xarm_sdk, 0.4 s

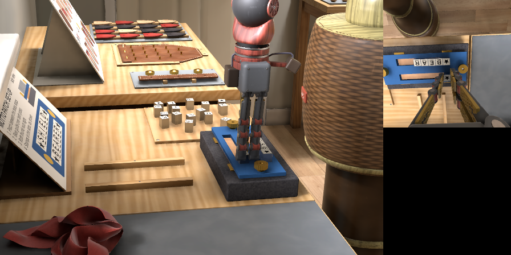R 392 412 73, 2 1 -100, -16 99 1, 19. Camera 527 1555 555, -2 -93 -36, -100 2 1
arm.set_servo_cartesian([392.2, 412.5, 73.3, 179.4, 1.0, -170.8])
arm.set_gripper_position(120)

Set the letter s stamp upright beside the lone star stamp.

arm.set_servo_cartesian([391.8, 411.2, 72.3, 179.2, 1.1, -170.8])
arm.set_gripper_position(216)
